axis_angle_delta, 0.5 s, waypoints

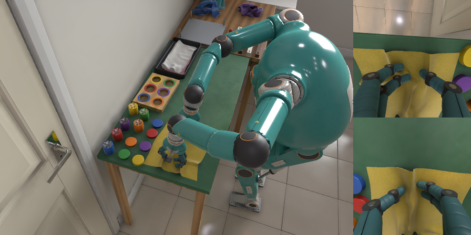R 384 270 19, 9 1 -100, -100 -1 -9, 27, tips 0 -23 145, 12 16 145, -12 26 146. L 392 426 18, 9 1 -100, 100 0 9, 23, tips 0 23 145, 12 -25 146, -12 -10 144. Base. Camera 181 1010 1009, 21 -62 -76, -94 -33 1

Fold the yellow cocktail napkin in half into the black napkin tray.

right position: 0.5 -0.1 -0.4; rotation: -0.42 -0.82 -0.38 0.6; gripper: 2.7; thumb: 0.0 0.0 0.0; index: 0.0 0.6 0.1; middle: 0.0 -0.7 0.0
left position: 0.3 0.1 -0.4; rotation: -0.08 -0.98 -0.16 0.5; gripper: 2.7; thumb: 0.0 0.0 0.0; index: 0.0 0.3 0.1; middle: 0.0 -1.0 0.2
